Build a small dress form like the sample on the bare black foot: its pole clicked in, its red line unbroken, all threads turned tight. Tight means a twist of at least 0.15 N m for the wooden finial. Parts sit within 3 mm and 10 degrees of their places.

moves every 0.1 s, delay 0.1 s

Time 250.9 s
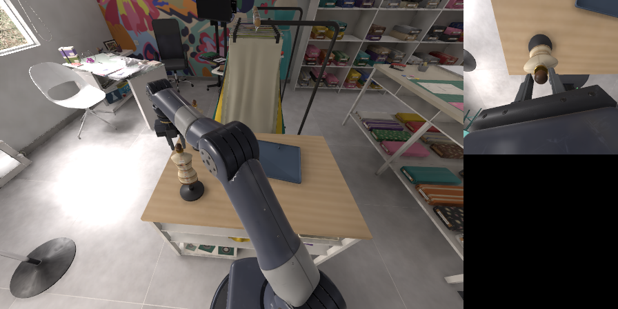C546 R447616373500600500598500521034e501557308 E506545

R501499499500501500466
hold
hold
hold
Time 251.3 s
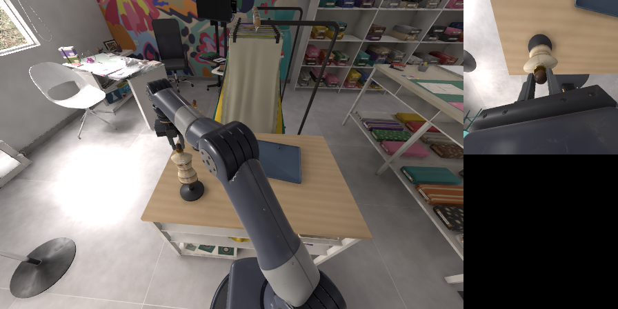C546 R447616373501600500598499521024e500557308 E506545

R500499499500504500500
R501499499500522500500
R501499499501542500500
R501499499501552500500
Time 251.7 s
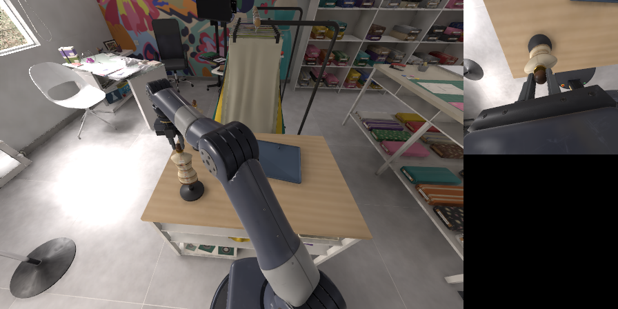C546 R447616373500600500599500487024e500557308 E506545

R500499499500554500500
R500499499500554500500
R501499499501554500500
R501499499501553500500
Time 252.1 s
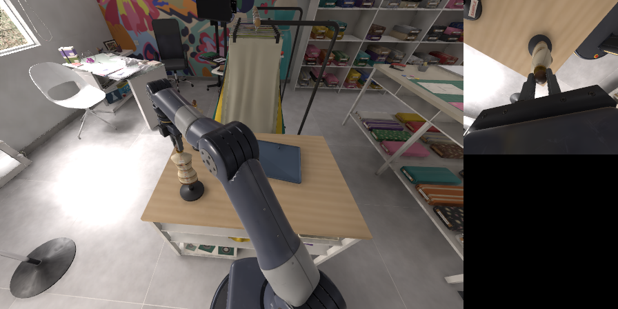C546 R447616373500600500550500413024e501557308 E506545

R500499499500553500500
R500499499500553500500
R500499499500554500500
R500499499500554499500
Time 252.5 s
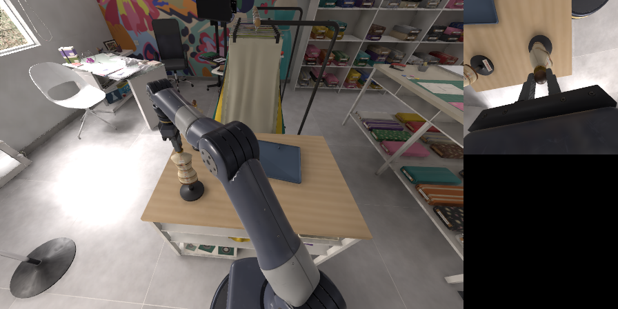C546 R447616373500600500481500402024e501557308 E506545

R500499499501554499500
R500499499501554500500
R501499499501554500500
R500499499501554500500
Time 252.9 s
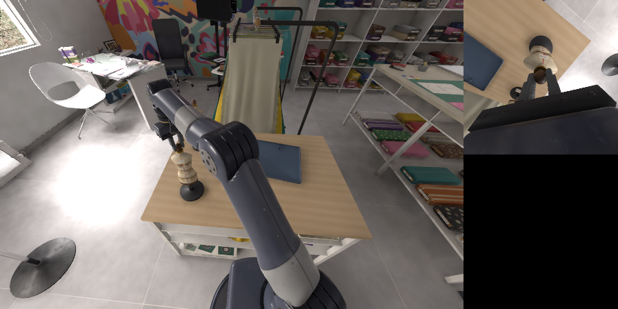C546 R447616373500600499415500447024e500557308 E506545

R500499499501553500500
R501499499501554500500
R501499499501553500500
R501499499500554499500
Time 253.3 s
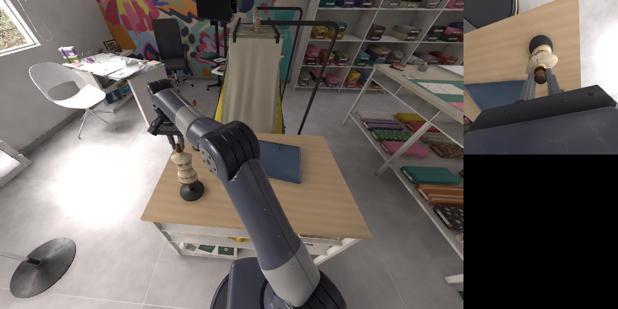C546 R447616373499600500403499525024e501556308 E506545

R501499499500554499500
R501499499501553499500
R500499499501554500500
R500499499500554500500
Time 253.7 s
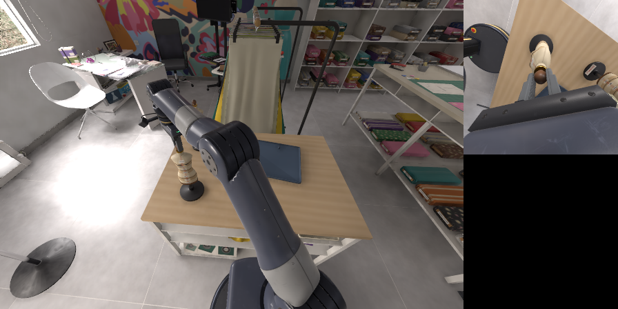C546 R447616373500600500453500588024e501557308 E506545

R500499499500553500500
R501499499501553500500
R501499499501550500500
R501499499501531500500
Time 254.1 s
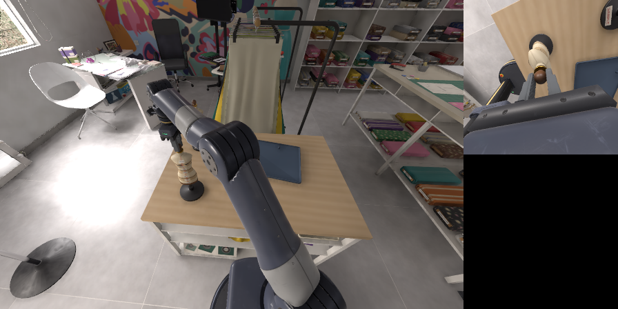C546 R447616373500600500535500594024e501557308 E506545

R501499499500511500500
hold
hold
R500499499500500500510
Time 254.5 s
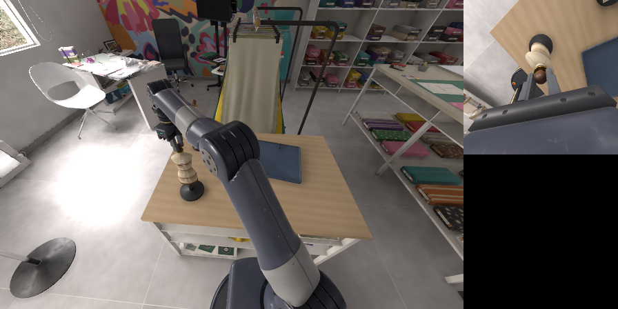C546 R447616373500600500539500592024e501557308 E506545

hold
hold
hold
R502499499500496500500
